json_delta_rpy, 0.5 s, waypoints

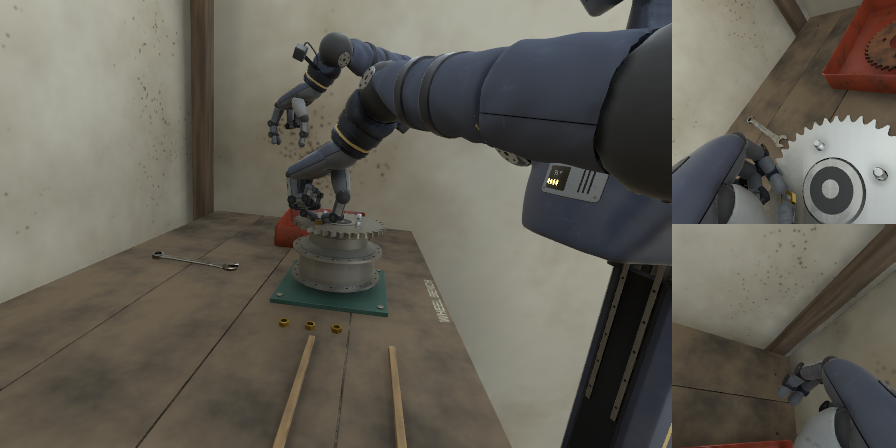R 596 -336 241, 0 0 -100, 80 -60 0, 61, tips 15 9 124, 24 84 125, 6 85 125, -10 40 66, -21 39 59. L 535 -11 116, 0 1 -100, -77 64 1, 2, tips 18 -34 106, 19 -58 108, 7 -44 71, -10 -41 63, -22 -40 57. Base. Camera 572 515 246, -12 -96 -23, -99 11 8

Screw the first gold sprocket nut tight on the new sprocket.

{"right": {"position": {"x": -1.1, "y": -0.1, "z": -0.2}, "thumb": {"thumb_x": 0.0, "thumb_y": -0.3, "thumb_z": 0.0}, "index": {"index_x": -0.5, "index_y": 0.3, "index_z": 0.0}, "middle": {"middle_x": 0.0, "middle_y": 0.2, "middle_z": 0.0}, "ring": {"ring_x": 0.0, "ring_y": 0.1, "ring_z": -0.1}, "little": {"little_x": 0.4, "little_y": 0.0, "little_z": 0.7}}, "left": {"position": {"x": -1.2, "y": -2.2, "z": -1.6}, "rotation": {"roll": -0.6, "pitch": 0.0, "yaw": -26.3}, "grip": 0.00, "thumb": {"thumb_x": 0.0, "thumb_y": -7.0, "thumb_z": -2.9}, "index": {"index_x": 1.6, "index_y": 9.2, "index_z": -5.4}, "middle": {"middle_x": 0.0, "middle_y": 0.0, "middle_z": -2.6}, "ring": {"ring_x": 0.0, "ring_y": 0.1, "ring_z": -2.6}, "little": {"little_x": 0.1, "little_y": -0.2, "little_z": -0.9}}, "base": {"forward": 0.1, "left": 0.0, "turn_left": 0.0}}
